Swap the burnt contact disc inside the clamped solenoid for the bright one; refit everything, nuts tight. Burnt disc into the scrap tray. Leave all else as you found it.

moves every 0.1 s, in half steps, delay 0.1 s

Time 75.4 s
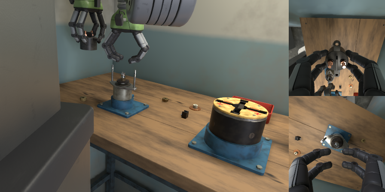C519 R488531419500600501402500518024t518480631i518520630m482520630r482480631e505488345 L454519449499600500557500582043t519529646i518470646m482471646r482529646e431481380

R500510497e500494500 Le497490497
R499524496e500500497
R499536496
R500540497
R500530500
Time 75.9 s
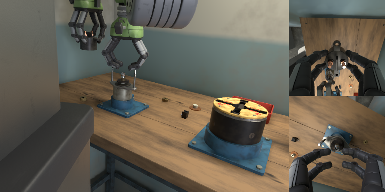C519 R488537418500600500402500518024t518480631i518520630m482520630r482480631e505489344 L454519449499600500557500582043t519529646i518470646m482471646r482529646e431480379

R500522497 Lt499492498i501511497m501510497r501489497
R500512497
R500504497
Li501513497m501511497r501489497
Lt500491498i501514497m501513497r501487497
Lt500490498i501514497m501513497r501487497
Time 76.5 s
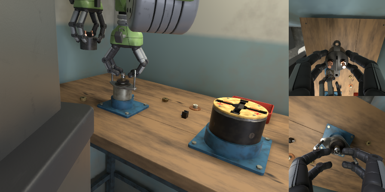C519 R489541418500600501402500518024t518480631i518520630m482520630r482480631e505491344 L454519449499600500557500582043t519529646i518470646m482471646r482529646e431480379

Li501514497m501513497r501487497
Li501514497m501513497r501487497
Lt499491497i501513497m501512497r501488497
Rt500504500i500497500m500497500r500503500 Lt499493498i501511498m501510498r501490498
Rt500507500i500495500m500495500r500505500 Li501510498m501509498r501491498
Rr500505500 Lt500492498i501512498m501510498r501490498
Ri500495500m500495500r500505500 Lt500491498i501514497m501513497r501487497
Rt500502500i500495500m500495500r500505500 Lt500490498i501515497m501514497r501487497
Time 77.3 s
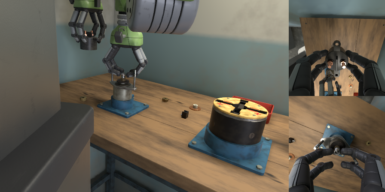C519 R488541418500600501402500518015t518485631i518516630m482516630r482484631e505491343 L454519449499600500557500582043t518529646i518470646m482471646r482529646e431480379

Rt500502500i500495500m500495500r500505500 Li501514497m501513497r501487497
Rt500498500i500501500m500495500r500505500 Lt499491498i501513497m501512497r501488497
Rm500495500r500505500 Lt499492498i501512497m501511498r501489497
Ri500501499m500495500r500505500 Lt499493498i501511498m501510498r501490498
Rm500495500r500505500 Li501510498m501509498r501491498
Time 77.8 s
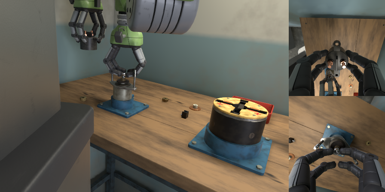C519 R488541418500600501402500518013t518485631i518514631m482509631r482491631e505491344 L454519449499600500557500582043t518529646i518470646m482471646r482529646e431480379

Rt500503499i500496499m500498499r500502499 Li501510498m501509498r501491498
Rt500506497i500493497m500496496r500505496 Li501511498m501510498r501491498
Rt500506499i500496500m500497499r500503499 Lt500492498i501512497m501511497r501490497
Rt500501500i500499500m500498499r500502499 Li501512497m501511497r501489497
Rt500503499i500496498m500495498r500505498
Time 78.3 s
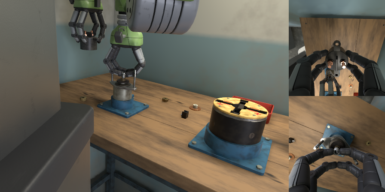C519 R488541418500600501402500518009t518487630i518513630m482506630r482494630e505491343 L454519449499600500557500582043t518529646i518470646m482471646r482529646e431480379

Rt500504497i500492495m500492495r500508495 Lt500491498i501513497m501511498r501488498
R499498498 Li501513497m501512497r501488497
R499486498t500505498m500492496r500508496 Li501513497m501512497r501488497
R497470497t500505498i500493497 Li501513497m501511497r501488497
R490452488500506500500 Li501512497m501511498r501489497
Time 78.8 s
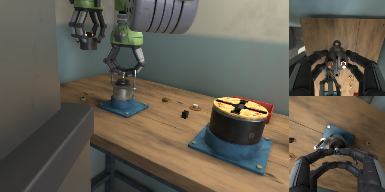C519 R488540419500600501402500518009t518488630i518513630m482506630r482494630e505491344 L454519449499600500557500582043t519529646i518470646m482471646r482529646e431480379

R476444475500512500500 Lt499492498i501512497m501510498r501489497
R451460458500518500500 Li501512497m501510498r501489498
R427484439499522498500 Li501511497m501510498r501490498
R418506431499524498500 Li501512497m501511498r501490498
R423524434498524501500 Li501512497m501511497r501489497
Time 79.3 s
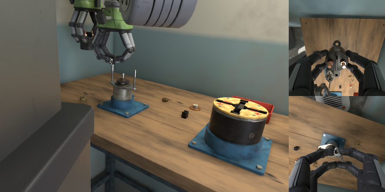C519 R478530410500600501405500530009t518488631i518513630m482506630r482494631e503489339 L454519449499600500557500582043t518529646i518470646m482471646r482529646e431480379

R442556450498526501500 Li501512497m501511497r501489497
R463586469498526501500 Li501512497m501511497r501489497
R483598486500524503500 Li501512497m501511497r501489497
R496600495501522502500 Li501512497m501511498r501489498
R500590497501514502500 Li501512497m501511498r501489498
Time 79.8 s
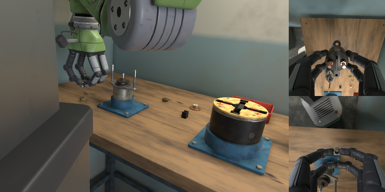C519 R464547399501600500415501552009t518488631i518513630m482506630r482494631e502498333 L454519449499600500557500582043t518529646i518470646m482471646r482529646e431480380

R502574499501506502500 Lt500491498i501512497m501511498r501489498
R502554499501502502500 Li501512497m501511497r501489497
R502534499 Lt500492498i501512497m501511497r501489497
R502518499 Li501511497m501510497r501489497
R500508500 Li501511498m501510498r501490498
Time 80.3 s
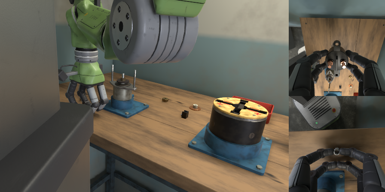C519 R464566398501600500418500558009t518488631i518513630m482506630r482494631e502501331 L454519449499600500557500582043t519529646i518470646m482471646r482529646e431480379

Li501512498m501510498r501490498
Li501512497m501511498r501489497
Li501512497m501511498r501489498
Li501512497m501511498r501489498
Li501512497m501510497r501490497
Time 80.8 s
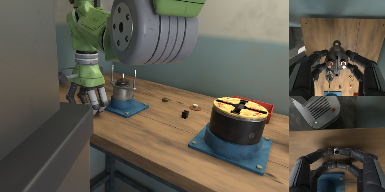C519 R464567399500600500418500558009t518488630i518513630m482506630r482494631e502501331 L454519449499600500557500582043t519529646i518470646m482471646r482529646e431480379

Li501511497m501510497r501490497
Rt500503498i500494498m500494497r500506497 Li501511498m501510498r501490498
Rt500501499i500498499m500498499r500502499 Li501511497m501510498r501490498
Rt500499500i500501500m500501500r500499500 Lt499491498i501513497m501511498r501488498
Rt500499500 Li501513497m501512497r501488497
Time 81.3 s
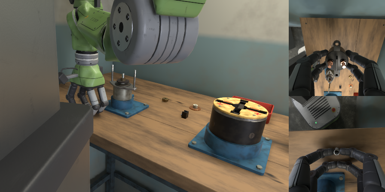C519 R464567399500600500418500558010t518487630i518513630m482507631r482494631e502501331 L454519449499600500557500582043t519529646i518470646m482471646r482529646e431480379

Rt500498500i500502500m500502500r500498500 Li501513497m501511497r501488497
Rt500497500i500502500m500502500r500498500 Lt500492498i501512497m501511498r501489497
R500496497t500494500i500506500m500507500r500493500 Li501512497m501510498r501490497
R500478497t500490500i500511500m500514500r500485500 Li501511497m501510498r501490498
R502456499t500490501i500511500m500516500r500484500 Li501511497m501510498r501490498
R500426500t500494501i500507501 Lt499492498i501512497m501511498r501489498
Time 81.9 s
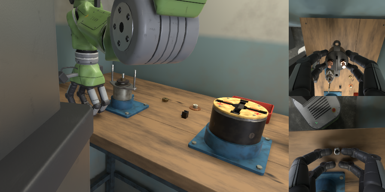C519 R464565398500600500418500558023t518480631i518519630m482513631r482487631e503501331 L454519449499600500557500582043t519529646i518470646m482471646r482529646e431480379

R502404499t500498500i500502500 Li501512497m501511497r501489497
R507390502 Lt499491498i502513497m502511497r502488497
R519390510i500499500 Li502513497m502511497r502489497
R546410532 Li502513497m502511497r502489497
R574440550 Li502512497m502511497r502489497
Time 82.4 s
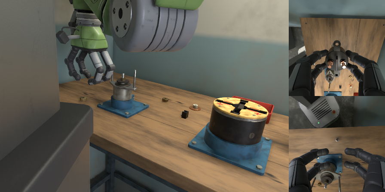C519 R466539400500600501418499558035t518475631i518526631m482525631r482475631e502496333 L454519449499600500557500582043t518529646i518470646m482471646r482529646e431480380

R592472559 Lt500492498i501512498m502511498r501489498
R592500559 Li501512497m501511498r501489498
R559534539e511500519 Lt500491498i501513497m501512498r501489498
R524560513 Li501513497m501511497r501489497
R504558499 Li501512497m501511497r501489497
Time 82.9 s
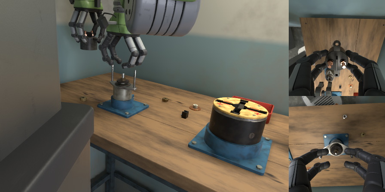C519 R487535414500600500418500558034t518475631i518525631m482525631r482475631e505492341 L454519449499600500557500582043t519529646i518470646m482471646r482529646e431480379

R499540498 Lt499492498i502512497m502510497r502489497
R497522497 Li502511498m502510498r502490498
R500510497 Li502511498m502510498r502490498
Li502512497m502511498r502490498
R499500498 Li502512497m502511498r502490498
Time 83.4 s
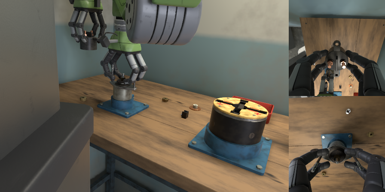C519 R487545414500600500418500558034t518475631i518525631m482525631r482475631e505495340 L454519449499600500557500582043t518529646i518470646m482471646r482529646e431480379

Li502512497m502511498r502490498
Li502512497m502511497r502490497
R500498497 Li502512497m502511497r502490497
Li501511497m501510497r501490497
Rt500503500i500497500m500497500r500503500 Li501512497m501511498r501489498
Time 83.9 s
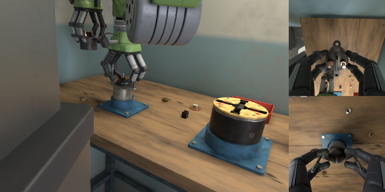C519 R487545414500600500418500558034t518475631i518525631m482525631r482475631e505495339 L454519449499600500557500582043t518529646i518470646m482471646r482529646e431480379

Rt500505500i500495500m500495500r500506500 Lt500491498i501513497m501512498r501488498
Rt500505500i500495500m500495500 Li501514497m501513497r501488497
Ri500495500m500495500r500506500 Li501514497m501513497r501488497
Rt500502500i500495500m500495500r500506500 Li501513497m501511497r501489497
Rt500502500i500495500m500495500r500506500 Lt499492498i501512498m501510498r501489498
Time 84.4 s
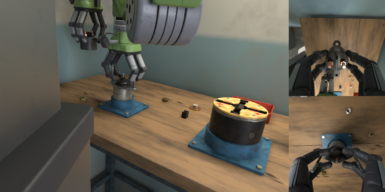C519 R487545414500600500418500558023t518480631i518519631m482520631r482481631e505495339 L454519449499600500557500582043t519529646i518470646m482471646r482529646e431480379

Rt500503500i500495500m500495500r500506500 Li501511498m501510498r501490498
Rt500504500i500500499m500500499r500501499 Lt499493498i501511498m501510498r501490498
Rt500504500i500500499m500500499 Li501511498m501510498r501491498
Rt500500499i500496498m500496498r500505497 Li501511498m501509498r501491498
Rt500502497i500491496m500491496r500509496 Lt500492498i501511497m501510497r501490497
Rt500503497i500489496m500489496r500510496 Li501512497m501511497r501489497
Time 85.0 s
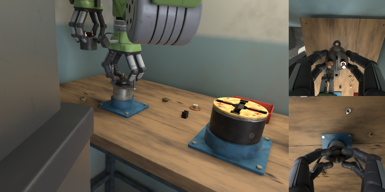C519 R487545414500600500418500558019t518483631i518519631m482519631r482483631e505495339 L454519449499600500557500582043t518529646i518470646m482471646r482529646e431480379

R499496498i500490496 Li501512497m501511497r501489497
R500482497r500511495 Lt500491498i501513497m501512497r501488497
R502464499m500490495 Lt500490498i501514497m501512497r501487497
R509440498r500512494 Li501514497m501513497r501487497
R524426498t500505497 Li501514497m501512497r501487497
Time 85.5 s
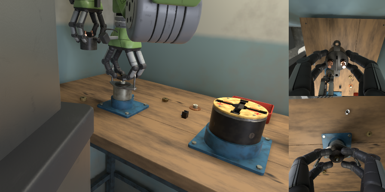C519 R487541414500600500418500558019t519482630i518517631m482517632r482482632e505494340 L454519449499600500557500582043t519529646i518470646m482471646r482529646e431480379

R562438499i500489494m500488493r500513493 Lt499491498i501513497m501511498r501488498
R601462501t500506497i500488494m500487493r500514493 Lt499492498i501512497m501510498r501490498
R618484502 Lt499493498i501511497m501509498r501491498
R620494503 Lt499494498i502510498m502509498r502492498
R620498503 Li502509498m502508498r502492498
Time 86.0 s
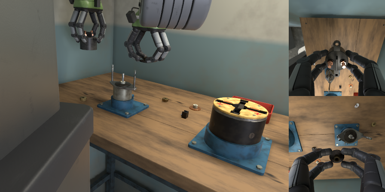C519 R507529414500600501418499558019t519482630i518518631m482517632r482483632e510489340 L454519449500600500557500582043t518529646i518470646m482471646r482529646e431480379

R619500501 Lt500493498i502510498m502509498r502491498
R622498501 Lt500490498i501514497m501513497r501487497
R622498501 Lt500489497i501516496m501515496r501485496
R620498503 Li501516496m501515496r501485496
R620498503500498497500 Li501515496m501514496r501486496
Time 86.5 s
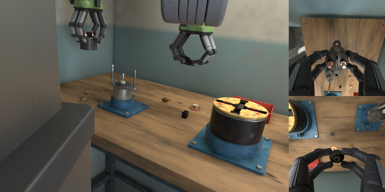C519 R540528415499600500418499558019t519482630i518518631m482517632r482483632e519487344 L454519449499600500557500582043t518529646i518471646m482471646r482529646e431480379

R620498503 Lt499490498i501514497m501513497r501487497
R621498500 Lt499491498i501514497m501512497r501488497
R619500501 Li501513497m501512497r501488497
R618506502 Li501513497m501512497r501488497
R605528503 Li501513497m501511497r501489497
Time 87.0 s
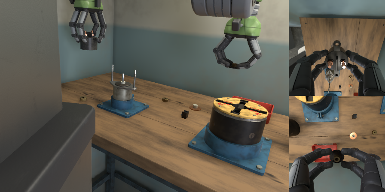C519 R573529416499600500418499557019t519482630i518518631m482517632r482483632e533483352 L454519449499600500557500582043t518529646i518470646m482471646r482529646e431480379

R585554501 Li501513497m501511497r501489497
R547572500 Li501513497m501512497r501489497
R513574500 Lt500491498i501513497m501512497r501488497
R499560498 Li501514497m501512497r501488497
R497540500 Li501514497m501513497r501488497
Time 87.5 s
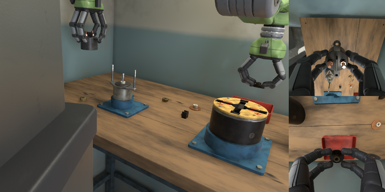C519 R592544416499600500418500557019t519482631i518518631m482517632r482483632e543483356 L454519449499600500557500582043t518529646i518470646m482471646r482529646e431480379

R496522498 Li501514497m501512497r501488497
R497508500 Li501514496m501512497r501488497
Li501513496m501512497r501488497
R499498498 Li501513496m501512497r501488497
Li501513497m501512497r501488497
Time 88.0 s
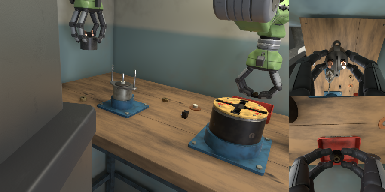C519 R592550417500600500418500557019t519482631i518518631m482517632r482483632e543484356 L454519449499600500557500582043t519529646i518471646m482471646r482529646e431480379

Lt499490498i501514497m501513497r501487497
Li501515497m501513497r501487497
Li501515497m501513497r501487497
Li501514497m501513497r501487497
Lt500491498i501513497m501511498r501489498
Lt500492498i501512497m501510498r501490498
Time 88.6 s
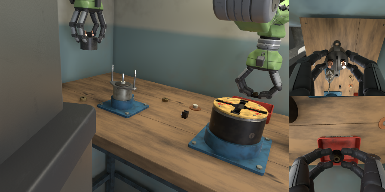C519 R592550417500600500418500557019t519482631i518518631m482517632r482483632e543484356 L454519449499600500557500582043t518529646i518471646m482471646r482529646e431480379

R496496498 Lt500493498i501511497m501510498r501490498
Li501510498m501509498r501491498
Li501510498m501509498r501491498
R497498497 Lt499492498i501511497m501510498r501490498
Lt499491498i501513497m501511497r501488497
R497508500 Li501513497m501512497r501488497
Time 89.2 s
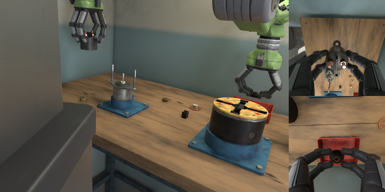C519 R591550417500600500418500557019t519482631i518518631m482517632r482483632e543484356 L454519449499600500557500582043t518529646i518470646m482471646r482529646e431480379

R495524507 Li501513497m501512497r501488497
R495542510 Lt500491498i501513497m501511497r501488497
R496556508e509490516 Li501513497m501511498r501489498
R495554504 Li501512497m501511498r501489498
R497538500 Li501512497m501511498r501489498
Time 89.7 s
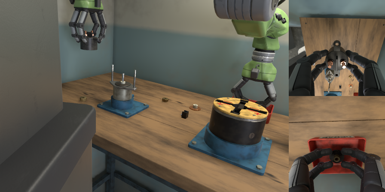C519 R591561419500600500418500557019t519482631i518518631m482517632r482483632e544484358 L454519449499600500557500582043t519529646i518470646m482471646r482529646e431480379

R497522497 Lt499492498i501512497m501511497r501489497
Li501512497m501510497r501490497
Li501511498m501510498r501490498
Li501511497m501510498r501490498
Li501512497m501511498r501489498
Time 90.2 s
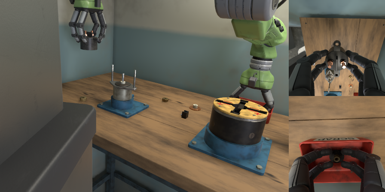C519 R591566419500600500418500557019t519482631i518518631m482517632r482483632e545483359 L454519449499600500557500582043t518529646i518470646m482471646r482529646e431479379

R499498498500498500500t500503498i500494497m500493496r500507496 Lt500491498i501513497m501512497r501489497
Rt500499500i500499500m500499500r500501500 Li501513497m501511497r501489497
Ri500501500m500501500r500499500 Lt500492498i501512497m501511497r501489497
Rt500498500i500502500m500502500r500498500 Li501512497m501511498r501489498
Rt500497500i500503500m500503500r500497500 Li501512497m501510498r501489498
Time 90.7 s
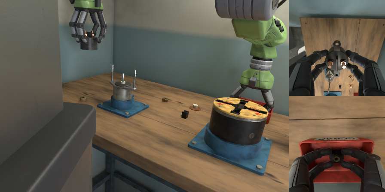C519 R591566419500600500417500556020t519482630i518518631m482517632r482482632e545483359 L454519449499600500557500582043t519529646i518470646m482471646r482529646e431479379

Rt500496500i500505500m500505500r500494499 Li501512497m501511498r501489498
R496486498i500503499m500504499r500496499 Li501512497m501511497r501489497
R496468498t500499500 Li501512497m501511498r501489497
R499442498r500500499 Li501512497m501510498r501489497
R499414498500496500500 Li501512497m501510498r501490498
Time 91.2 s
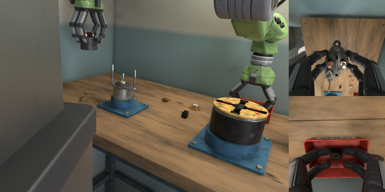C519 R591561419500600500417500556028t519478630i518522631m482522631r482477631e544483359 L454519449499600500557500582043t519529646i518470646m482471646r482529646e431479379

R493396498500490500500 Li501512497m501510497r501490497
R483388499498484501500 Li501512497m501510497r501490497
R456400501498482501500 Li501512497m501510497r501490497
R422426504498482501500 Li501512497m501511498r501489498
R396458504498482501500 Lt499491498i501514497m501512498r501488498
